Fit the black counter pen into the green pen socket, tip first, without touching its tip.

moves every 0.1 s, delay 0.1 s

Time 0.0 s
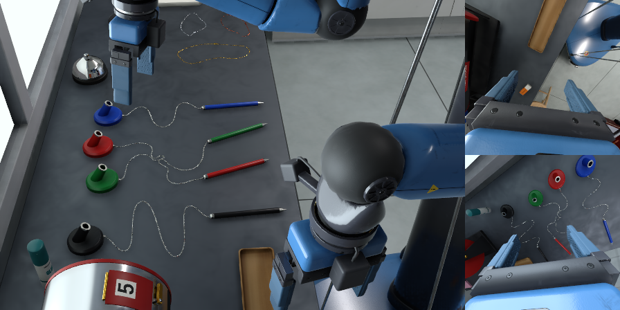C543 R457639440488599493522510597094e539607448 L524648343493600504595506532094e603603367

hold
R502502498499504499500
R504505494499509497500
R506508491498515495500
R508511488498521494500
R511513485498525492500
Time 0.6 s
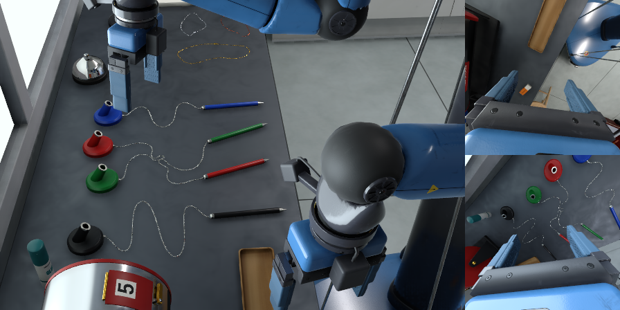C543 R459643436493599492544510589094e539607447 L524648343493600504595506532094e603603367

R513515484499529491500
R513515484500530491500
R514515485500530491500
R515515485501531491500
R515515486503531491484
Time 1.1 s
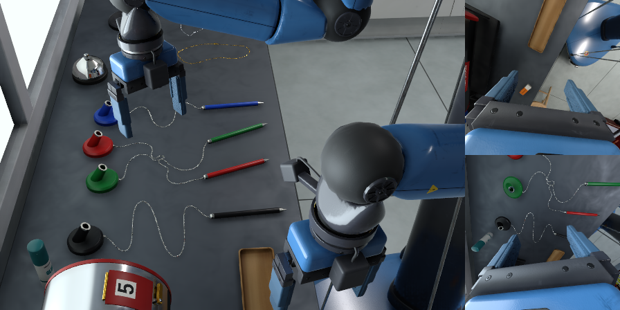C543 R467651428506600493587498550094e540607446 L524648343493600504595506532094e603603367

R515515487504530491500
R515514487504530492464
R515514488505530492500
R516515489507530492460
R516514489508530493464
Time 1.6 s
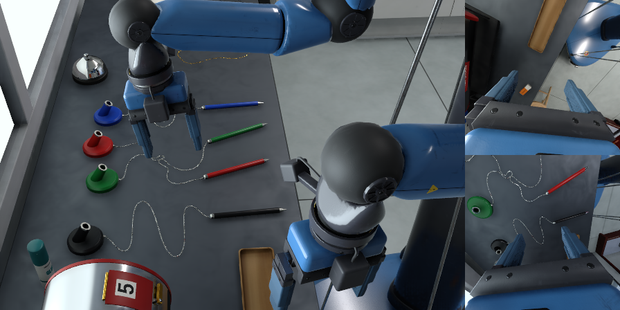C543 R475660421519598496598481493060e541607446 L524648343493600504595506532094e603603367

R516514490508530493474
R516514492509530493500
R516514492510530494500
R516514493510530495500
R516514494511530495500
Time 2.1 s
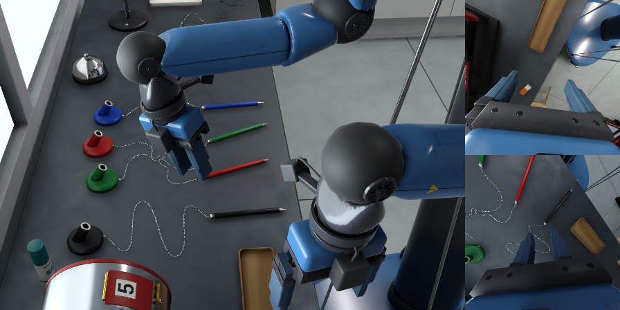C543 R484668416529596499574477437034e541607445 L524648343493600504595506532094e603603367

R515515495512529496500
R514515495512529496500
R512515496512527497500
R510514497511525498500
R507512498509521499500
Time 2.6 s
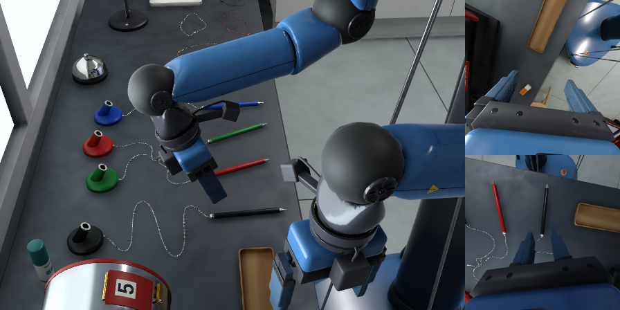C543 R492677413536593504529493405034e541607445 L524648343493600504595506532094e603603367

R505510499507516500500
R502507500504510500500
R501504501502505500500
hold
hold
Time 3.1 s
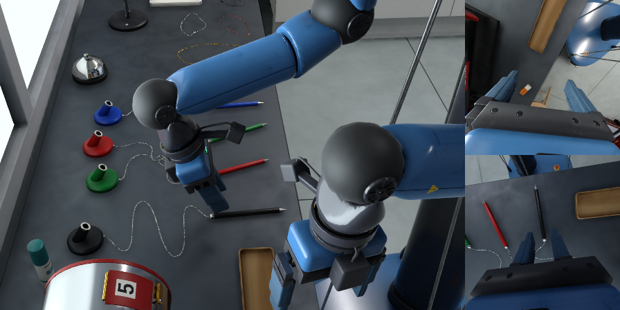C543 R493680413537593505512500401034e541607444 L524648343493600504595506532094e603603367

R500501500
R501507500
R502514500
R503517501
R503515501
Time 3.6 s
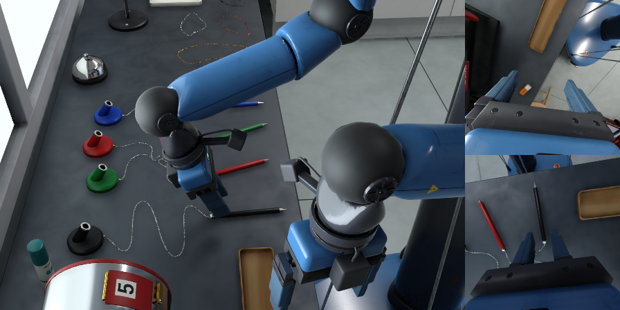C543 R494686413537593505513500401034e540607444 L524648343493600504595506532094e603603367

R502511500
R501508500
R501505500
R500502500
hold
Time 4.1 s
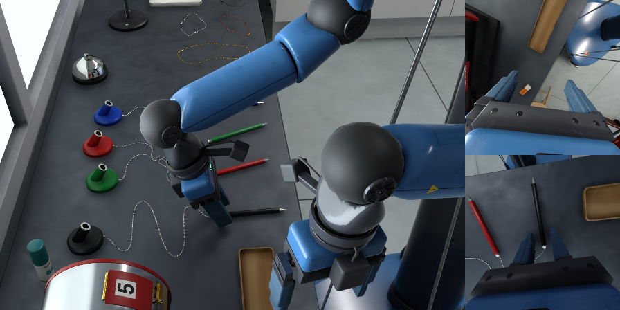C543 R494690414537593505513500401034e539606443 L524648343493600504595506532094e603603367

hold
R500500500500501500466
hold
hold
hold
hold
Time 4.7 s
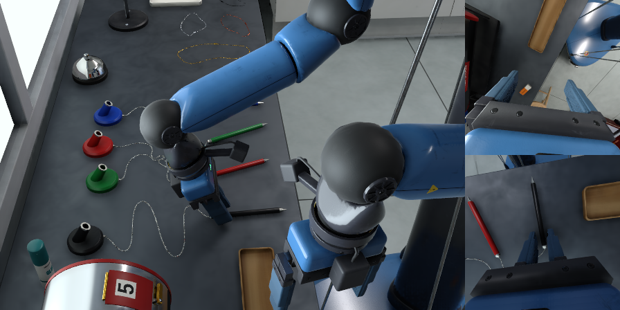C543 R494690413537593504512500401009e539606443 L524648343493600504595506532094e603603367

hold
R500499500
R500493501
R500486501500499501500
R500480500498496503500
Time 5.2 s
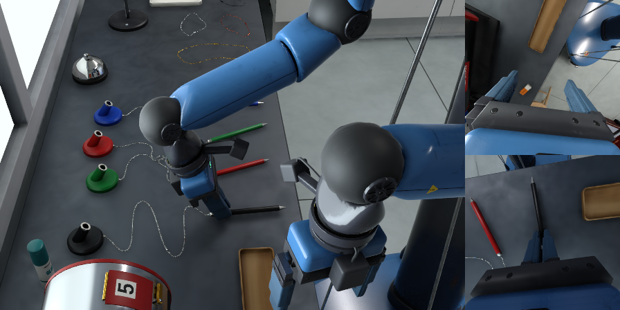C543 R494687414536593504512500401009e541607444 L524648343493600504595506532094e603603367

R500476499495493504500
R499477499495493505500
R499481500496494505500
R500490500
R500497500499499500500
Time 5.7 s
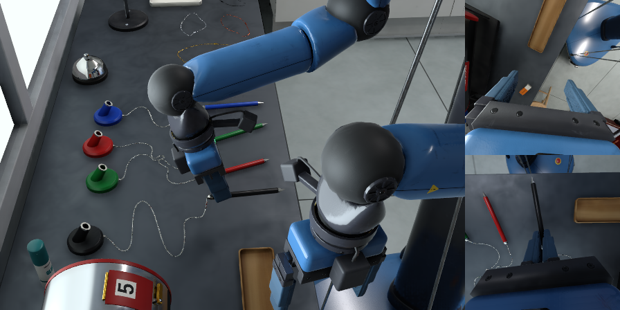C543 R494676413529596501523494403009e548607448 L524648343493600504595506532094e603603367

hold
hold
hold
R499499500500499501500
R495496498498496503500
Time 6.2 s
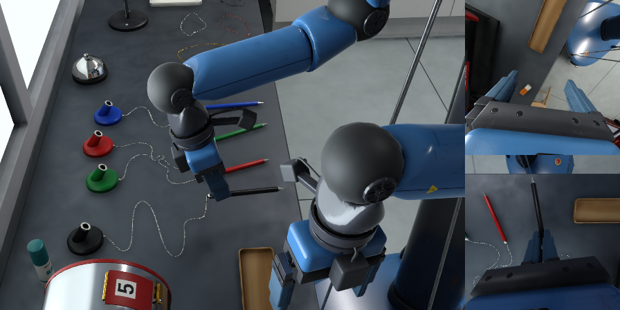C543 R493676413528596501524494403009e548607447 L524648343493600504595506532094e603603367

R491492497496493505500
R490488495493490507500
R490486494492488509500
R490486494491487510500
R490485495491487510500
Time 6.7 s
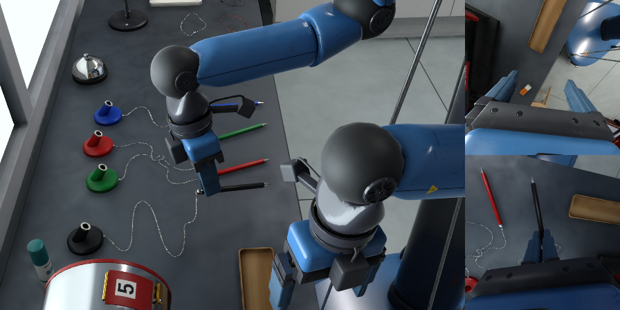C543 R488670411515599492544486411009e551607449 L524648343493600504595506532094e603603367

R489485496491487510500
R488485497491487510500
R489486498491487509500
R488486499492487510500
R488486501492487510500
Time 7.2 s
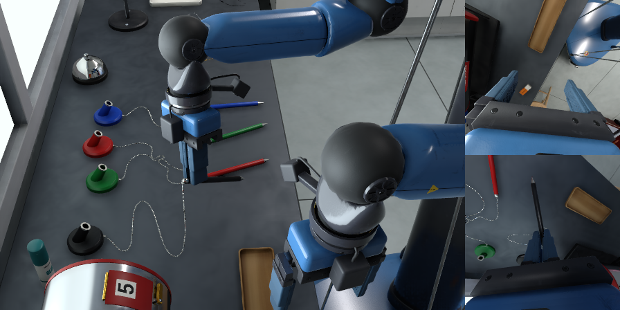C543 R481662409500597477568483428009e556607451 L524648343493600504595506532094e603603367

R488486502491486510500
R488486503491486510500
R487487505491487510500
R487488506491487510500
R488489506491487510500
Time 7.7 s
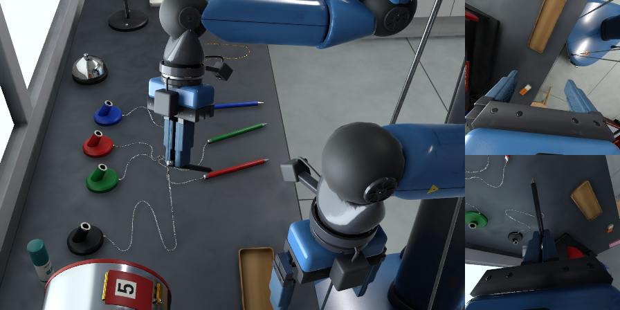C543 R474654411490591459587488452009e559606450 L524648343493600504595506532094e603603367

R488490507492487510500
R488491509492487510500
R488491510491487509500
R488492510491487509500
R489494511492487510500
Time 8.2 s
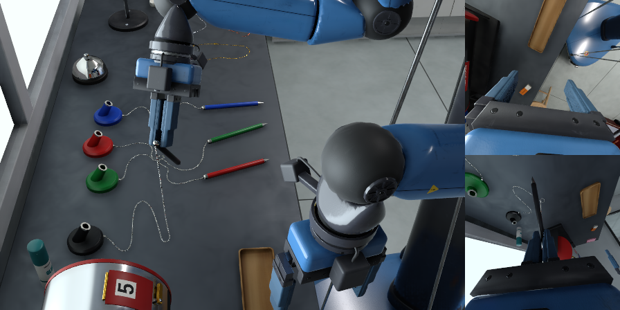C543 R468649416487581443597498474009e556607448 L524648343493600504595506532094e603603367

R489495512492486510500
R489495513491486510500
R489497514491487510500
R490499514492487509500
R491499514492487509500
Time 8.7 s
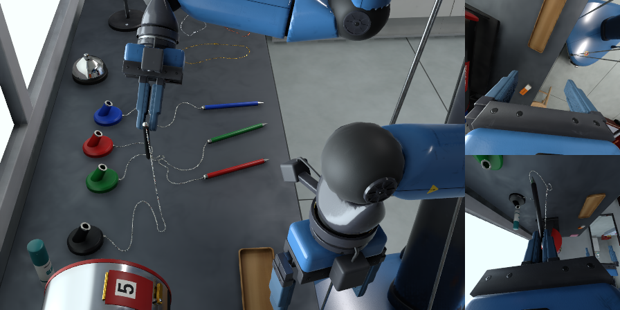C543 R462647423490566426599516501009e545607449 L524648343493600504595506532094e603603367

R491501515491487510500
R492502515491486510500
R493503516492486510500
R493505516492487510500
R493507515492488509500
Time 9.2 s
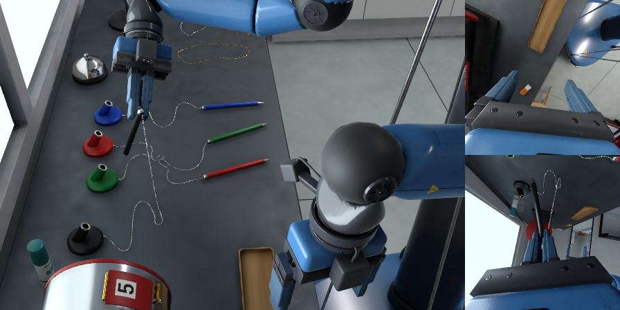C543 R457649432500551414590537522009e531605455 L524648343493600504595506532094e603603367

R493508513493489508500
R491509510495492506500
R490509506498495503500
R492507503500498502500
R496504501
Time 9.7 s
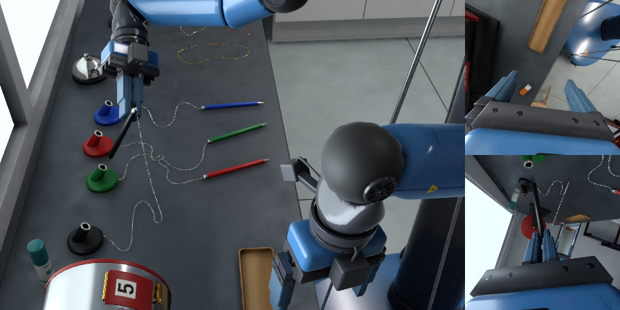C543 R452654437507544410583547530009e518601461 L524648343493600504595506532094e603603367

hold
hold
hold
R500500500
hold
hold
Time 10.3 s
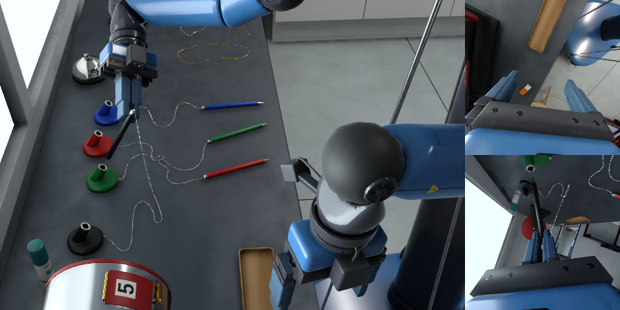C543 R452654437507544411583547530009e518601461 L524648343493600504595506532094e603603367

hold
R500501500499500500500
R499503501498499501500
R498504501
R497504500
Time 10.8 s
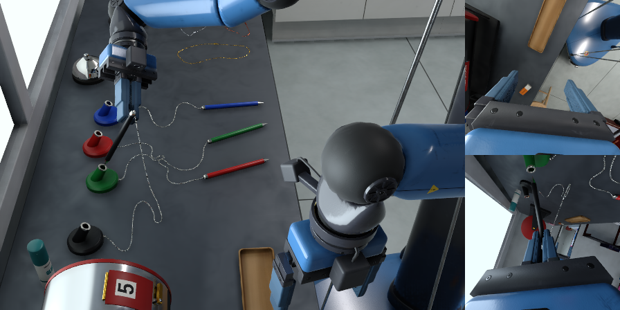C543 R452655437507543410582549530009e516600462 L524648343493600504595506532094e603603367

R497504500
R497505500
R498505500
R498504500
R497504500
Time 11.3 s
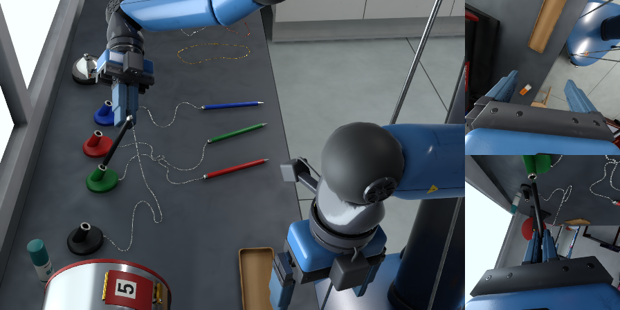C543 R450658437507543410582549530009e513598463 L524648343493600504595506532094e603603367

R497504500
R498505500
R498505500
R497504500
R497504499
